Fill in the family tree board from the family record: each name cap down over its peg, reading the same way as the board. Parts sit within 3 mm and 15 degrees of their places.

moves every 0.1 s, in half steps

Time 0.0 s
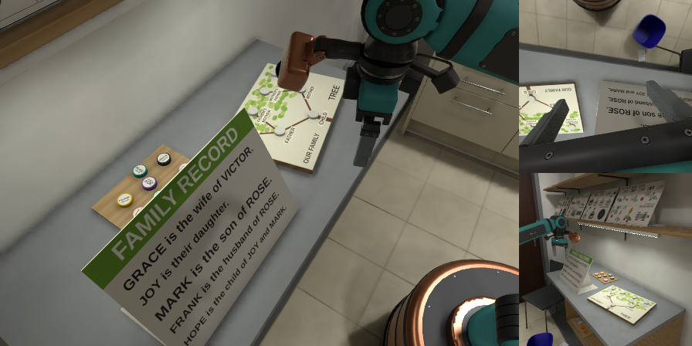C553 R544612351500600500479500402110

R502498500
E510504
E535515
E569530
E600544
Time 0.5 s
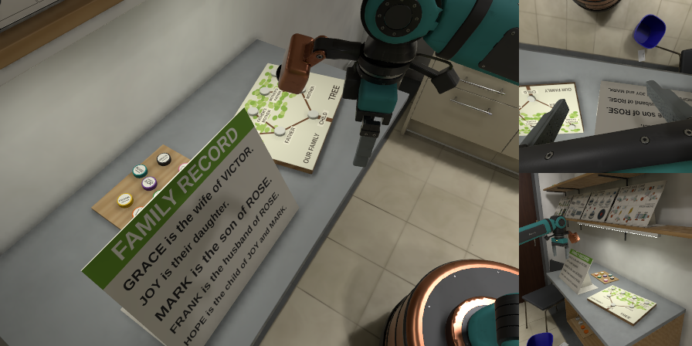C553 R544612351500600500479500402110

E618552
E616551
E594542
E559526
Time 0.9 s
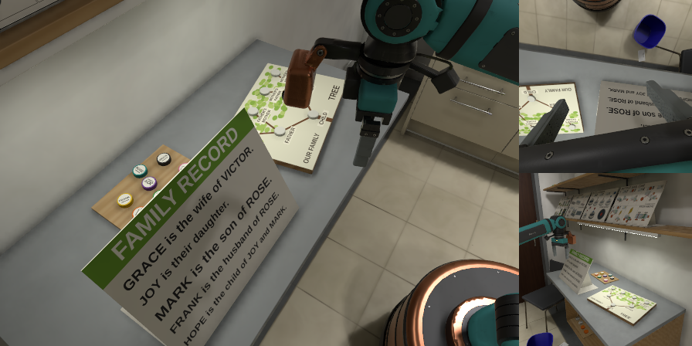C553 R544612351500600500479500402110

hold
hold
hold
hold
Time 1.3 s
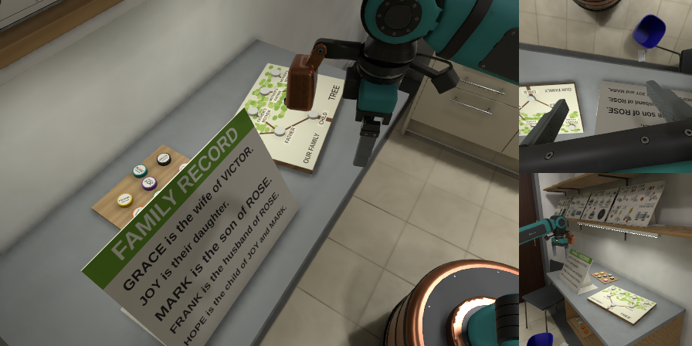C553 R544612351500600500479500402110

hold
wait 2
B500495501
B500487504
B501477507
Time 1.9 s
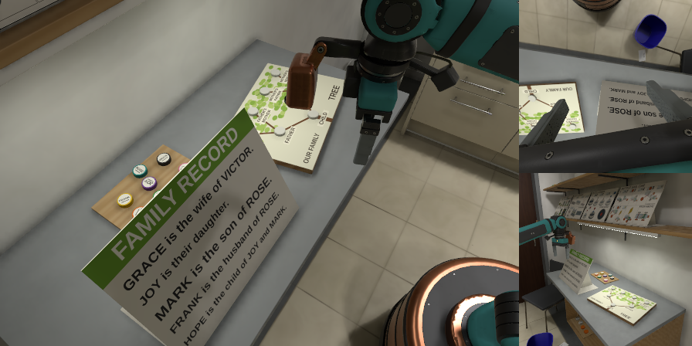C553 R544612353500600500479500402110

B501469509
B501460511
B502453513
B502445516
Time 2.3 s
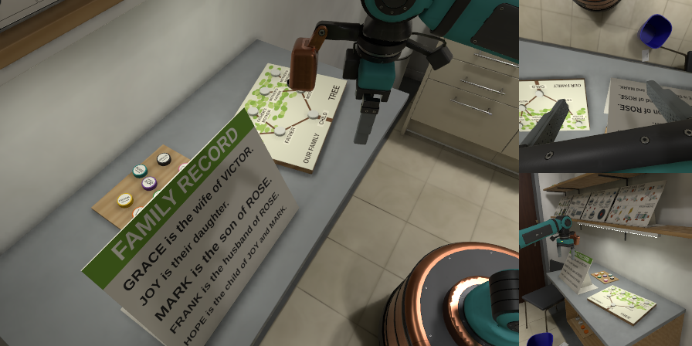C553 R545612365500600500482500402110

B503440518
B503434519
B503430520
B503427521
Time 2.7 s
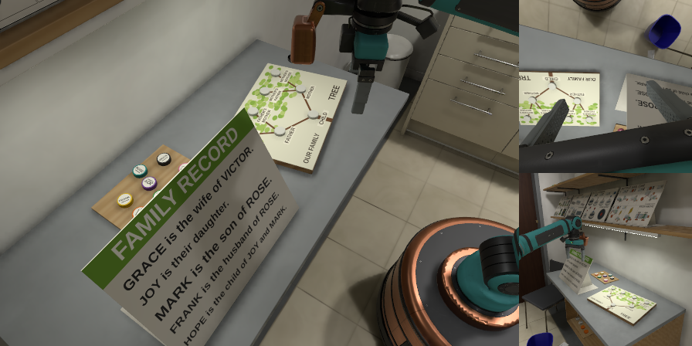C553 R547612384500600500488500401110

B503426521
B503425521
B503425521
B503426521
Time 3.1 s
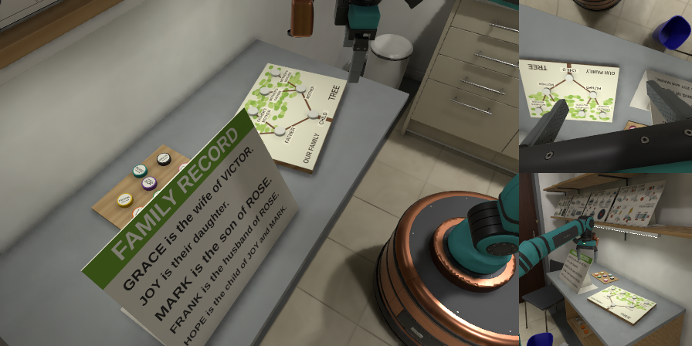C553 R547612406500600500494500400110

B503429520
B503434519
B503439518
B502445516
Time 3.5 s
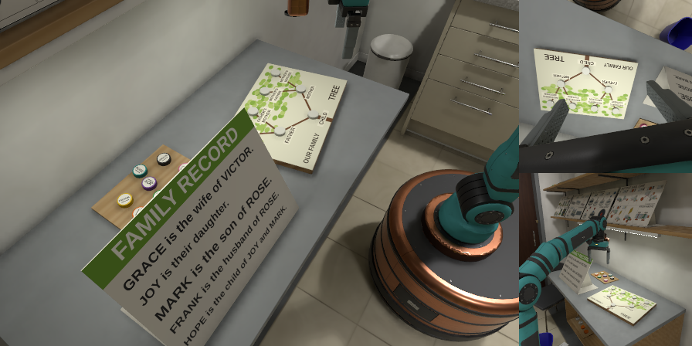C553 R546612424500600500499500400110

B501451514
B501459512
B501467510
B501476507
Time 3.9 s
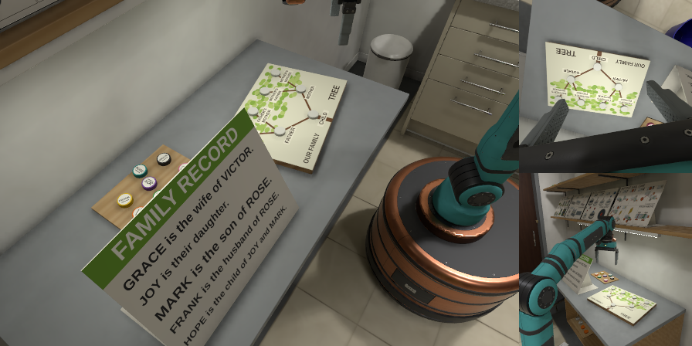C553 R545612436500600500502500400110

B501485504
hold
hold
hold
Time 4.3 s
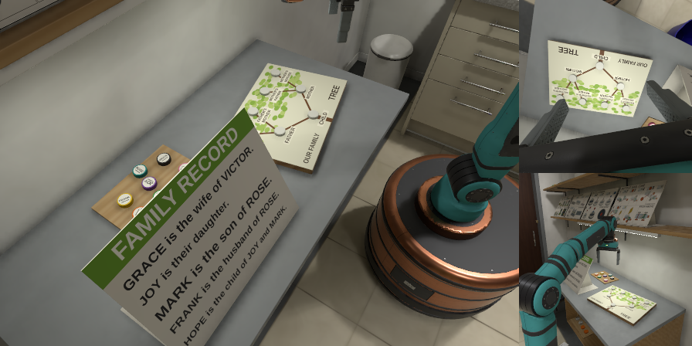C553 R545612437500600500503500400110

hold
R500502500500500500460
R490520496498496502460
R476546491498492504460
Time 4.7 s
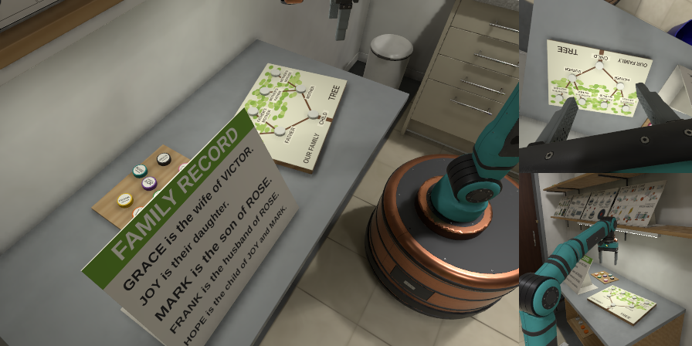C553 R544614437500600499504499400072

R456574485496486508466
R443596481493484512500
R431606479491480513500
R426608479490478515500
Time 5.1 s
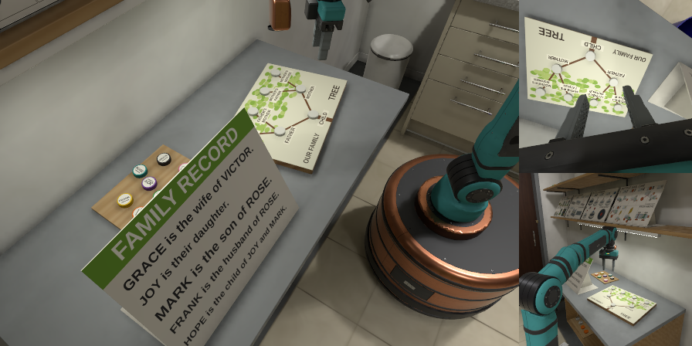C553 R535629434495600496513496401049

R418606477490476515500
R413602475491476517500
R407596474490474516500
R402592473489472518500
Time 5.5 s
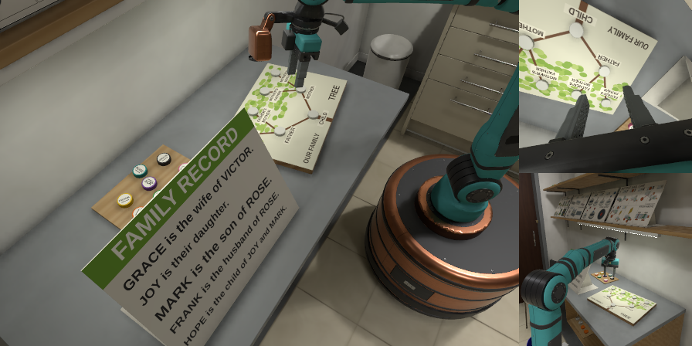C553 R520646430488599489527493404049

R396584471488470519500
R391576468486468521500
R386566466486466522500
R382558463487466523500
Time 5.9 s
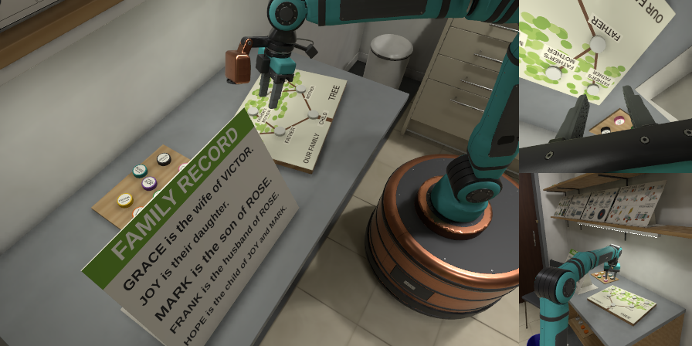C553 R503658425480596480545490411049

R378552460486464524500
R376544456485464524500
R375538451484462525500
R376534446484462526500
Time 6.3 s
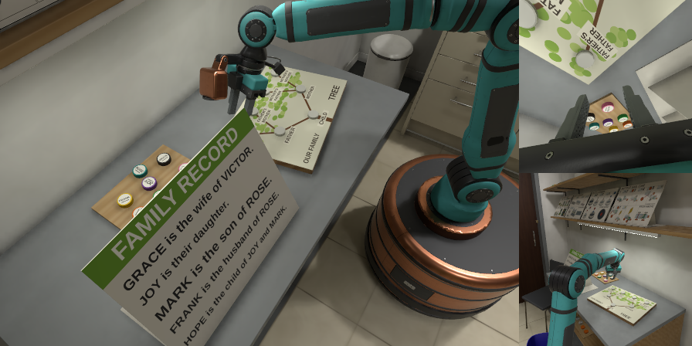C553 R483666418474591467563491423049

R378532439484462526500
R381532435485462525500
R388536428483462524500
R394540426485462523500
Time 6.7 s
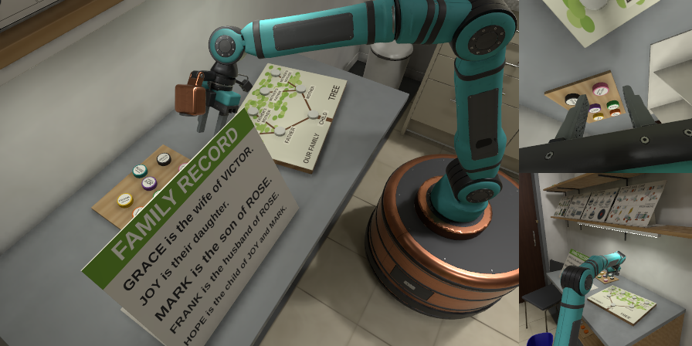C553 R464672408471584454579494439049

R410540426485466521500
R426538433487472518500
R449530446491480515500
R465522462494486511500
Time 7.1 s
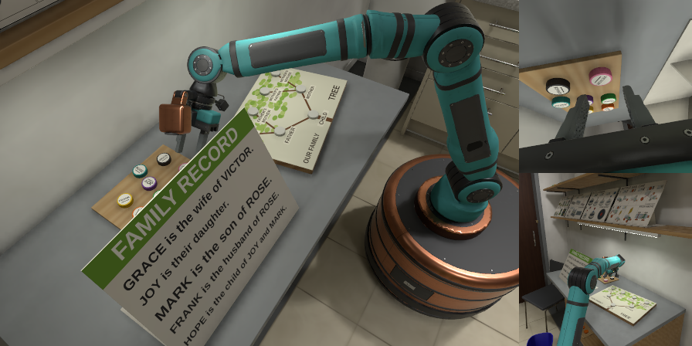C553 R452678398471578445588499452049

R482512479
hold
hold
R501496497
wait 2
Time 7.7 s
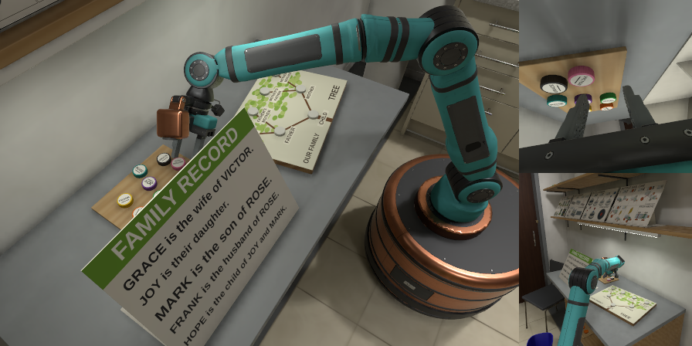C553 R450680396471577443589500454049

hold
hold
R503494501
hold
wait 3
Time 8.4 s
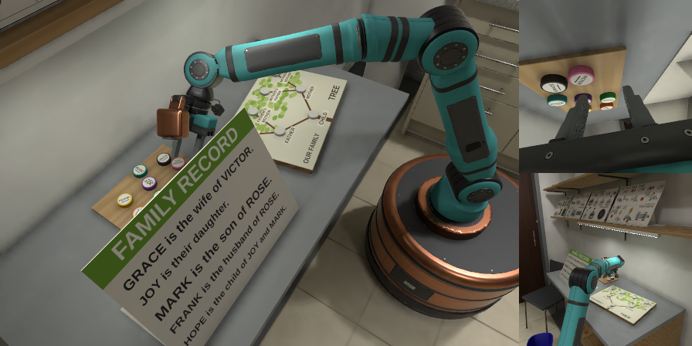C553 R450679396471577443589500454049

R499486503500514500500
R492476507500530500500
R485472511500542500500
R478476515500546500500
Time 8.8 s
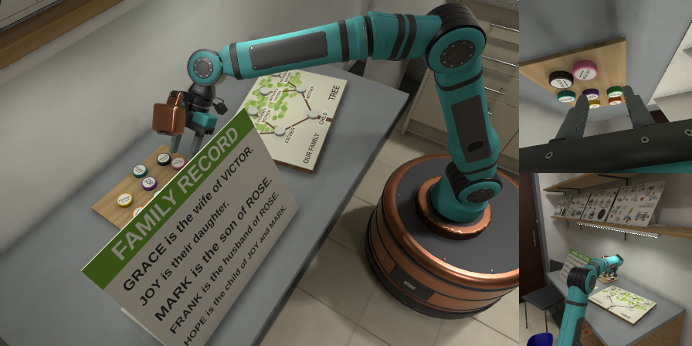C553 R448676397462577448581499441049

R471488518500548500500
R469490519501548502500
R471492521501548502500
R469494523500548503500
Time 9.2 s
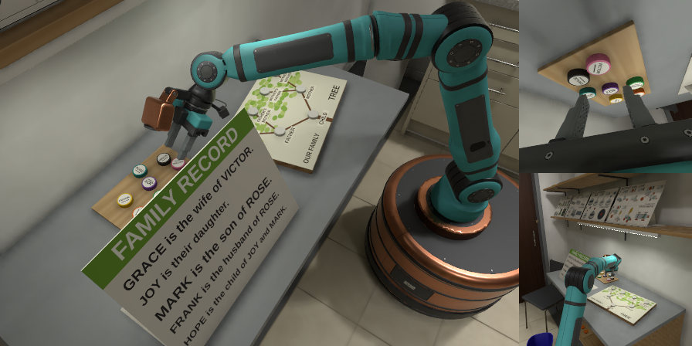C553 R443675400450577460562499422049

R470496523500548503500
R470500524500548503500
R471504520501548501500
R472508519502546501500
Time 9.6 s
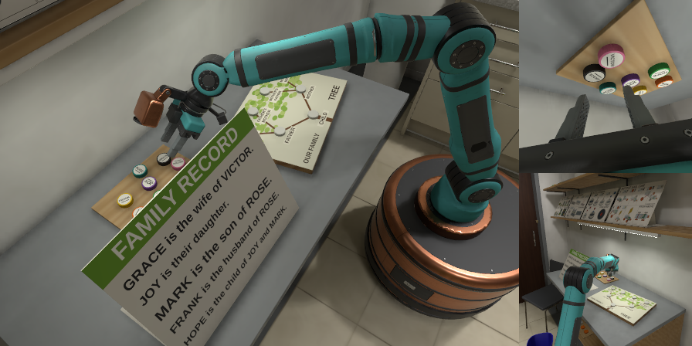C553 R438676404441577474539499408049

R475512515502540501500
R481514509502530501500
R488508505500520500500
hold
